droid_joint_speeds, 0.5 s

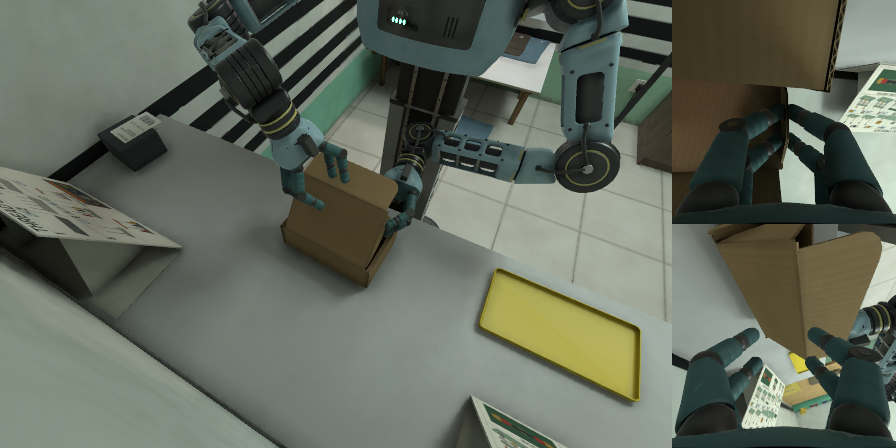R joints 67 31 -64 95 90 -86 -104, 466 -28 214, -11 43 -90, -94 24 23, 49, tips 19 -33 131, 19 32 131, -19 33 131, -19 -33 131. L joints 32 34 -94 118 -49 -93 12, 428 84 120, 98 7 -19, -9 99 -8, 0, tips 18 8 130, 19 -5 130, -19 -7 131, -19 6 130. Torso joints 792. Base. Camera 792 179 653, -50 -28 -82, -48 88 -1

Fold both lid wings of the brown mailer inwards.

[0.13, -0.47, -0.10, -0.53, 0.11, -0.31, -0.24, 0.55, 0.000, 0.000, 0.000, 0.000, 0.000, 0.000, 0.000, 0.000, 0.000, 0.000, 0.000, 0.000, 0.00, 0.00, 0.00, 0.00, 0.00, 0.00, 0.00, 1.00, 0.000, 0.000, 0.000, 0.000, 0.000, 0.000, 0.000, 0.000, 0.000, 0.000, 0.000, 0.000, 0.000, 0.000, 0.000, 0.000]
